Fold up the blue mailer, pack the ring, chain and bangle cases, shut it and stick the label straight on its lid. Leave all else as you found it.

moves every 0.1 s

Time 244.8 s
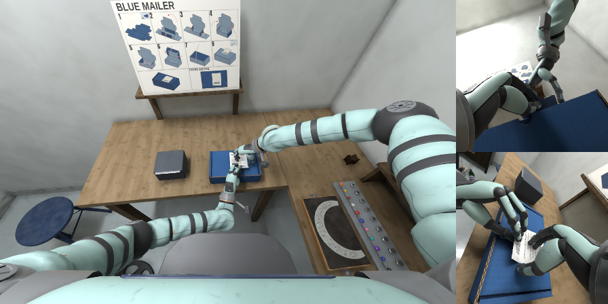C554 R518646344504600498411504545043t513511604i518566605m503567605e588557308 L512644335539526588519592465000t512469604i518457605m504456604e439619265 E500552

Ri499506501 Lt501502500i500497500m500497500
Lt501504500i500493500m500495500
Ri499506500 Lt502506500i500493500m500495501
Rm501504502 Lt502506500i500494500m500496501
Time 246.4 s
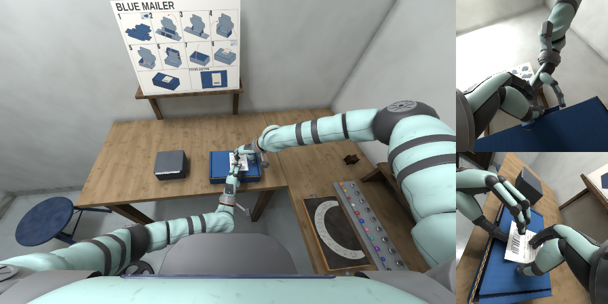C554 R518646344504600498411504544045t513511604i517569605m504568605e588557308 L512642331539526588519592465023t515479604i518444606m504443605e437620263 E500552

Ri500505500 L494497491t499509501
L490493493
Ri501502500m500506502 L492494496t498503501
Lt498496501
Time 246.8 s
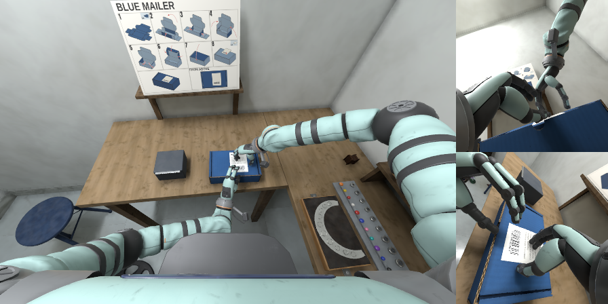C554 R518646344504600499411504545046t513511604i517572605m504567605e588557308 L510640328539526588519592465031t514487605i518444606m504443605e433621261 E500552

Ri501501500 Lt499492500
Ri501500500 L500499501t499492500
Ri501499500 Lt500494499
Ri501498500m499507502
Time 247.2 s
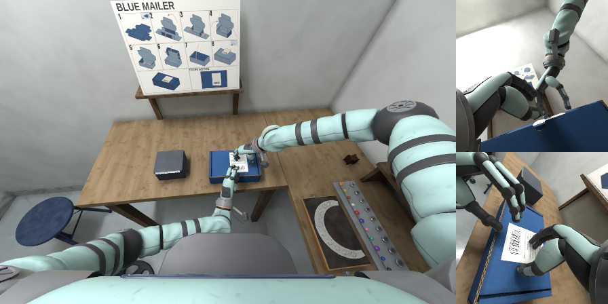C554 R518646344504600498411504545046t513511604i517572605m504567605e588557308 L509640328539526588519592465023t513480605i518444606m504443605e433621261 E500552

hold
Ri501497500m499508503 L500500501
Ri501496500
L500499501
Ri500496500m499509503
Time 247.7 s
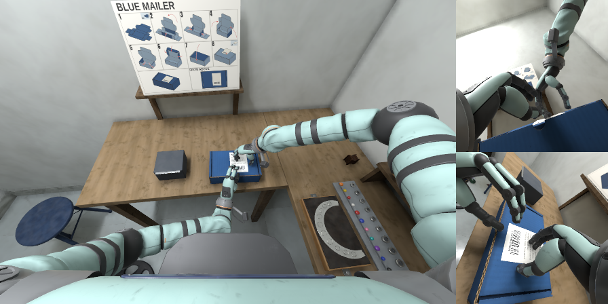C554 R518646344504600498411504545045t513511604i518569605m503567605e588557308 L510640329539526588519592465021t513478604i518444606m504443605e433621261 E500552

hold
R501506498 L495497500t500506500i500494500m500494500
R501503498498501498500m499510503 L488494500t500512500i500488500m500489500e486497502
R502502497 L480491499t500513500i500487500m500487500
